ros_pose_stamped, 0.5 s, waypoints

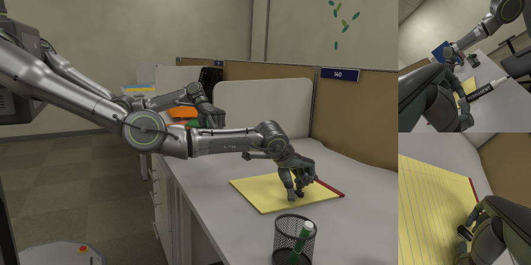R 883 -483 7, 20 -28 -94, 82 57 0, 21, tips 20 28 128, 20 81 129, 7 52 88, -12 48 78, -26 46 71. L 714 -182 117, 0 -42 -91, -8 90 -42, 3, tips 21 -39 128, 22 -66 130, 8 -53 75, -12 -51 67, -26 -49 61. Camera 347 -1085 437, 32 90 -29, 94 -34 -1
right_pose: {position: {x: 0.8832, y: -0.4832, z: 0.0070}, orientation: {x: 0.455, y: 0.873, z: -0.079, w: 0.156}}
right_gripper: {position: 0.0212}
right_thumb: {thumb_x: 0.0198, thumb_y: 0.0277, thumb_z: 0.1282}
right_index: {index_x: 0.0202, index_y: 0.0811, index_z: 0.1291}
right_middle: {middle_x: 0.0075, middle_y: 0.0522, middle_z: 0.0881}
right_ring: {ring_x: -0.0121, ring_y: 0.0479, ring_z: 0.0783}
right_little: {little_x: -0.0255, little_y: 0.0463, little_z: 0.0707}
left_pose: {position: {x: 0.7145, y: -0.1824, z: 0.1169}, orientation: {x: 0.041, y: -0.976, z: 0.214, w: 0.008}}
left_gripper: {position: 0.0026}
left_thumb: {thumb_x: 0.0214, thumb_y: -0.0394, thumb_z: 0.1278}
left_index: {index_x: 0.0219, index_y: -0.0665, index_z: 0.1295}
left_middle: {middle_x: 0.0075, middle_y: -0.0532, middle_z: 0.0748}
left_ring: {ring_x: -0.0119, ring_y: -0.0511, ring_z: 0.0667}
left_little: {little_x: -0.0260, little_y: -0.0494, little_z: 0.0607}

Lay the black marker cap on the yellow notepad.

right_pose: {position: {x: 0.8818, y: -0.4823, z: 0.0078}, orientation: {x: 0.455, y: 0.873, z: -0.080, w: 0.156}}
right_gripper: {position: 0.0118}
right_thumb: {thumb_x: 0.0199, thumb_y: 0.0331, thumb_z: 0.1271}
right_index: {index_x: 0.0205, index_y: 0.0775, index_z: 0.1283}
right_middle: {middle_x: 0.0075, middle_y: 0.0520, middle_z: 0.0862}
right_ring: {ring_x: -0.0121, ring_y: 0.0479, ring_z: 0.0766}
right_little: {little_x: -0.0249, little_y: 0.0464, little_z: 0.0695}
left_pose: {position: {x: 0.7144, y: -0.1826, z: 0.1168}, orientation: {x: 0.041, y: -0.976, z: 0.214, w: 0.008}}
left_gripper: {position: 0.0000}
left_thumb: {thumb_x: 0.0230, thumb_y: -0.0514, thumb_z: 0.1225}
left_index: {index_x: 0.0241, index_y: -0.0550, index_z: 0.1230}
left_middle: {middle_x: 0.0075, middle_y: -0.0533, middle_z: 0.0747}
left_ring: {ring_x: -0.0120, ring_y: -0.0515, ring_z: 0.0664}
left_little: {little_x: -0.0251, little_y: -0.0486, little_z: 0.0613}
